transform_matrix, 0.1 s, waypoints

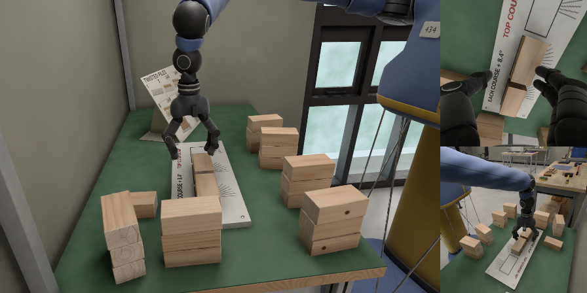R 802 -201 115, -1 0 -100, -100 -6 1, 85, tips 0 -54 177, 15 53 178, -15 54 178. Base. Camera 961 539 486, -29 -86 -43, -95 32 0
matrix: 0.064 -0.998 -0.007 0.802 -0.998 -0.064 -0.003 -0.201 0.003 0.007 -1.000 0.115; gripper: 0.085; thumb: 0.000 -0.054 0.177; index: 0.015 0.053 0.178; middle: -0.015 0.054 0.178
base: 0.000 0.000 0.000

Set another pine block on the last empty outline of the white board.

matrix: 0.227 -0.974 -0.007 0.830 -0.974 -0.227 -0.003 -0.188 0.002 0.008 -1.000 0.112; gripper: 0.086; index: 0.015 0.052 0.178
base: 0.000 0.001 -0.001
